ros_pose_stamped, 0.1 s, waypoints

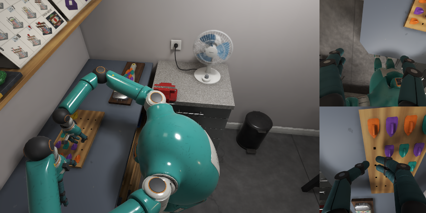R 494 -118 101, -1 -11 -99, 99 -17 1, 14, tips 0 -16 146, 12 15 147, -12 15 147. L 400 189 282, 0 0 -100, 0 -100 0, 126, tips 0 75 145, 12 -74 147, -12 -74 147. Base. Camera 53 495 1002, 0 -69 -73, -100 2 -2
right_pose: {position: {x: 0.4940, y: -0.1178, z: 0.1010}, orientation: {x: 0.763, y: 0.644, z: -0.042, w: 0.039}}
right_gripper: {position: 0.0141}
right_thumb: {thumb_x: 0.0000, thumb_y: -0.0163, thumb_z: 0.1457}
right_index: {index_x: 0.0115, index_y: 0.0148, index_z: 0.1465}
right_middle: {middle_x: -0.0115, middle_y: 0.0150, middle_z: 0.1468}
left_pose: {position: {x: 0.4000, y: 0.1890, z: 0.2821}, orientation: {x: -1.000, y: 0.001, z: 0.000, w: 0.000}}
left_gripper: {position: 0.1261}
left_thumb: {thumb_x: 0.0000, thumb_y: 0.0751, thumb_z: 0.1454}
left_index: {index_x: 0.0115, index_y: -0.0740, index_z: 0.1466}
left_middle: {middle_x: -0.0115, middle_y: -0.0740, middle_z: 0.1466}
base: {forward: 0.0000, left: 0.0000, turn_left: 0.000}

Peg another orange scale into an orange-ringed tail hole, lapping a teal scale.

right_pose: {position: {x: 0.5106, y: -0.0663, z: 0.0876}, orientation: {x: 0.768, y: 0.638, z: -0.040, w: 0.036}}
right_gripper: {position: 0.0142}
right_thumb: {thumb_x: 0.0000, thumb_y: -0.0164, thumb_z: 0.1457}
right_index: {index_x: 0.0115, index_y: 0.0154, index_z: 0.1465}
right_middle: {middle_x: -0.0115, middle_y: 0.0148, middle_z: 0.1469}
left_pose: {position: {x: 0.3996, y: 0.1888, z: 0.2831}, orientation: {x: -1.000, y: 0.000, z: 0.000, w: 0.000}}
base: {forward: 0.0000, left: 0.0003, turn_left: 0.000}
